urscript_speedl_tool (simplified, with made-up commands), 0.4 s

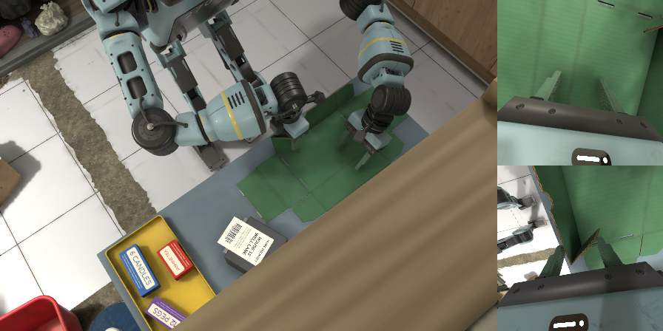R 43 1066 561, 0 100 -1, 60 -1 -80, 61. L 215 1116 526, -35 90 -25, -58 0 81, 69. Base. Camera 1914, -5 91 41, 100 6 0

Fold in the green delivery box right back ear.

right: speedl(in_tool([-0.065, 0.094, -0.069, 0.03, 0.00, 0.81]), a=5)
right: rq_move(90)
left: speedl(in_tool([0.000, 0.000, 0.000, 0.00, 0.00, 0.00]), a=5)
left: rq_move(93)
set_base([0.000, 0.000, 0.000])
